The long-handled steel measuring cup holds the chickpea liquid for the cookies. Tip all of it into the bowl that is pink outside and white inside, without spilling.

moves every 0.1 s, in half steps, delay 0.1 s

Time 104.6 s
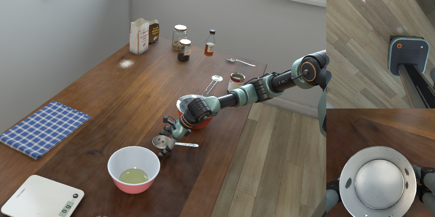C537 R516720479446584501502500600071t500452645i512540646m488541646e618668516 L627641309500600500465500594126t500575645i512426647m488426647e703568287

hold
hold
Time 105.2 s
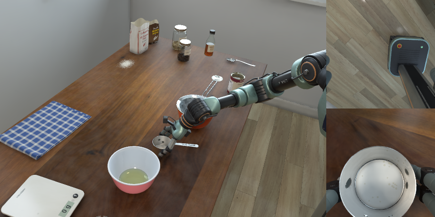C537 R516719479446584501502500600073t500451645i512540647m488542647e617668516 L627641309500600500465500594126t500575645i512426647m488426647e703568287

R503480501t500497500i500503500m500503500
R503468501t500497500i500504500m500504500
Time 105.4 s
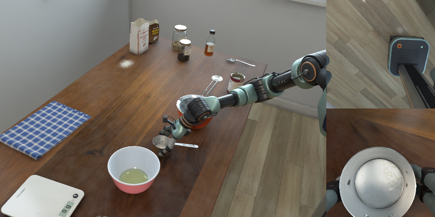C537 R516718479446584501502500600076t500450645i512542647m488543647e617666517 L627641309500600500465500594126t500575645i512426647m488426647e703568287

R503450501t500490500i500514500m500513500
R503434501t500484500i500521500m500520500
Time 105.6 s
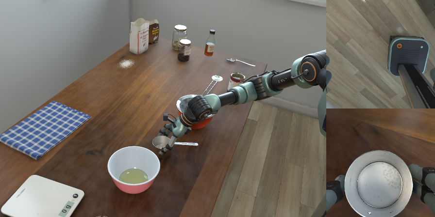C537 R516714479446584501502500600080t500448645i512544647m488545647e615663520 L627641309500600500465500594126t500575645i512426647m488426647e703568287

R502424499t500489500m500517500
R502422499t500494500
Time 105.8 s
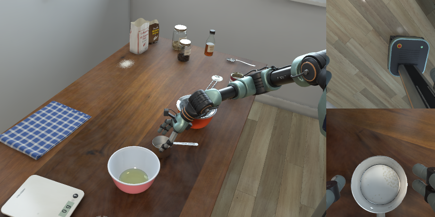C537 R516707479446584501502500600103t500438646i512557647m488558647e613657524 L627641309500600500465500594126t500575645i512426647m488426647e703568287

R500430500
R501444502
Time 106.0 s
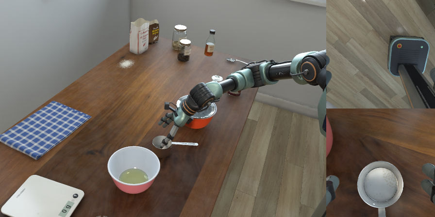C537 R516699479446584501502500600111t500436646i512563647m488563647e610650528 L627641309500600500465500594126t500575645i512426647m488426647e703568287

R501464502
R503478501
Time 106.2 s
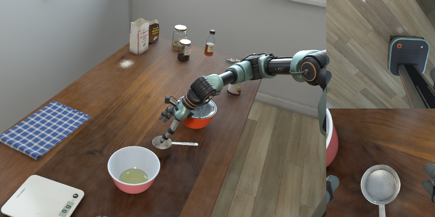C537 R516694479446584501502500600111t500435646i512564647m488564647e608645530 L627641309500600500465500594126t500575645i512426647m488426647e703568287

hold
hold
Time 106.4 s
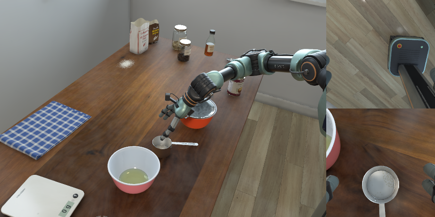C537 R516692479446584501502500600112t500435646i512564647m488564647e607643530 L627641309500600500465500594126t500575645i512426647m488426647e703568287

hold
hold
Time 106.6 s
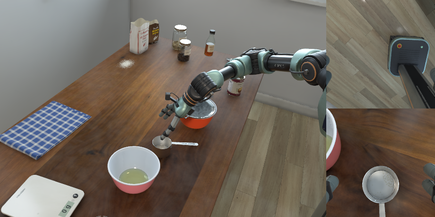C537 R516692479446584501502500600112t500435646i512564647m488564647e607643530 L627641309500600500465500594126t500575645i512426647m488426647e703568287

hold
hold
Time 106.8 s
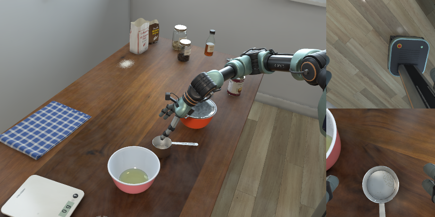C537 R516692479446584501502500600112t500435646i512564647m488564647e607643530 L627641309500600500465500594126t500575645i512426647m488426647e703568287

hold
hold
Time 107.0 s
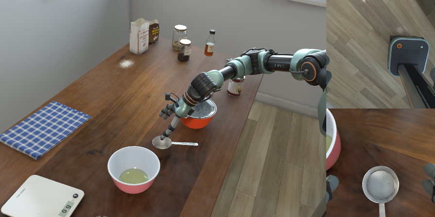C537 R516692479446584501502500600112t500435646i512564647m488564647e607643530 L627641309500600500465500594126t500575645i512426647m488426647e703568287

hold
hold
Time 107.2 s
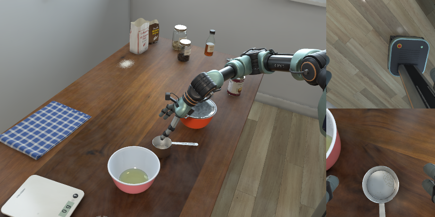C537 R516692479446584501502500600112t500435646i512564647m488564647e607643530 L627641309500600500465500594126t500575645i512426647m488426647e703568287

hold
hold
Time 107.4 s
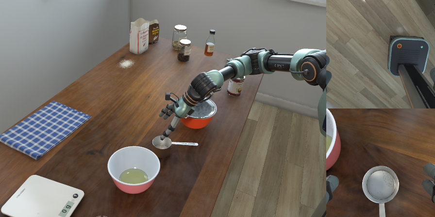C537 R516692479446584501502500600112t500435646i512564647m488564647e607643530 L627641309500600500465500594126t500575645i512426647m488426647e703568287

hold
hold
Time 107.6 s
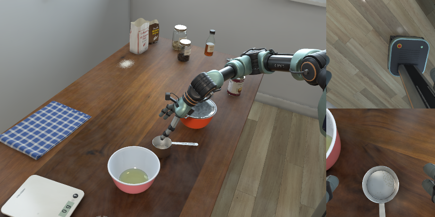C537 R516692479446584501502500600112t500435646i512564647m488564647e607643530 L627641309500600500465500594126t500575645i512426647m488426647e703568287

hold
hold
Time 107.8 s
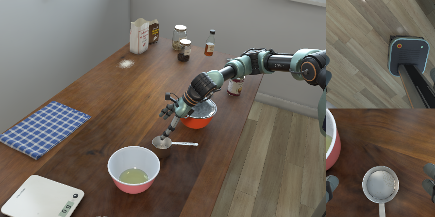C537 R516692479446584501502500600112t500435646i512564647m488564647e607643530 L627641309500600500465500594126t500575645i512426647m488426647e703568287

done
